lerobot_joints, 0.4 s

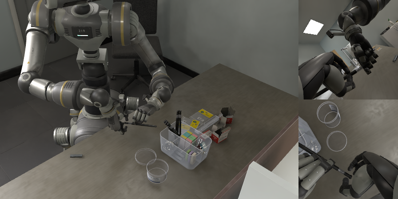R joints 82 2 -84 83 -103 71 -75, 479 217 860, -64 55 -54, 60 -9 -80, 11, tips 15 23 90, 15 55 91, 6 37 59, -8 33 51, -18 33 46. L joints -6 26 19 121 94 -41 -61, 503 254 872, 58 -40 -71, -59 40 -70, 0, tips 15 -31 90, 16 -46 91, 5 -38 53, -9 -36 47, -18 -35 43. Torso joints 203. Camera 1443 305 1696, -81 0 -59, -1 100 2
{"right_j1.pos": 82.3, "right_j2.pos": 2.2, "right_j3.pos": -84.3, "right_j4.pos": 83.2, "right_j5.pos": -102.6, "right_j6.pos": 70.8, "right_j7.pos": -75.0, "right_grip.pos": 13, "right_thumb_x.pos": 14.5, "right_thumb_y.pos": 22.5, "right_thumb_z.pos": 90.3, "right_index_x.pos": 14.9, "right_index_y.pos": 55.1, "right_index_z.pos": 91.3, "right_middle_x.pos": 5.6, "right_middle_y.pos": 36.8, "right_middle_z.pos": 58.8, "right_ring_x.pos": -8.2, "right_ring_y.pos": 33.3, "right_ring_z.pos": 51.4, "right_little_x.pos": -18.2, "right_little_y.pos": 33.4, "right_little_z.pos": 46.4, "left_j1.pos": -6.2, "left_j2.pos": 25.5, "left_j3.pos": 18.9, "left_j4.pos": 120.5, "left_j5.pos": 93.6, "left_j6.pos": -41.1, "left_j7.pos": -61.2, "left_grip.pos": 0, "left_thumb_x.pos": 15.2, "left_thumb_y.pos": -30.7, "left_thumb_z.pos": 90.4, "left_index_x.pos": 15.7, "left_index_y.pos": -45.6, "left_index_z.pos": 90.8, "left_middle_x.pos": 5.1, "left_middle_y.pos": -37.6, "left_middle_z.pos": 53.0, "left_ring_x.pos": -8.7, "left_ring_y.pos": -36.1, "left_ring_z.pos": 47.1, "left_little_x.pos": -18.3, "left_little_y.pos": -35.0, "left_little_z.pos": 43.1, "t1.pos": 202.6}

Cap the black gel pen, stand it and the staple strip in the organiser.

{"right_j1.pos": 83.7, "right_j2.pos": 11.0, "right_j3.pos": -82.2, "right_j4.pos": 90.6, "right_j5.pos": -99.8, "right_j6.pos": 72.8, "right_j7.pos": -76.7, "right_grip.pos": 12, "right_thumb_x.pos": 14.1, "right_thumb_y.pos": 23.7, "right_thumb_z.pos": 91.0, "right_index_x.pos": 15.0, "right_index_y.pos": 55.4, "right_index_z.pos": 91.2, "right_middle_x.pos": 5.7, "right_middle_y.pos": 36.8, "right_middle_z.pos": 61.8, "right_ring_x.pos": -8.5, "right_ring_y.pos": 33.7, "right_ring_z.pos": 54.7, "right_little_x.pos": -17.4, "right_little_y.pos": 32.0, "right_little_z.pos": 48.1, "left_j1.pos": -6.4, "left_j2.pos": 25.8, "left_j3.pos": 19.1, "left_j4.pos": 120.7, "left_j5.pos": 93.6, "left_j6.pos": -41.3, "left_j7.pos": -60.5, "left_grip.pos": 0, "left_thumb_x.pos": 16.2, "left_thumb_y.pos": -39.8, "left_thumb_z.pos": 86.4, "left_index_x.pos": 18.2, "left_index_y.pos": -35.8, "left_index_z.pos": 83.4, "left_middle_x.pos": 5.1, "left_middle_y.pos": -37.6, "left_middle_z.pos": 53.0, "left_ring_x.pos": -9.0, "left_ring_y.pos": -35.5, "left_ring_z.pos": 46.7, "left_little_x.pos": -17.7, "left_little_y.pos": -34.2, "left_little_z.pos": 43.7, "t1.pos": 202.7}
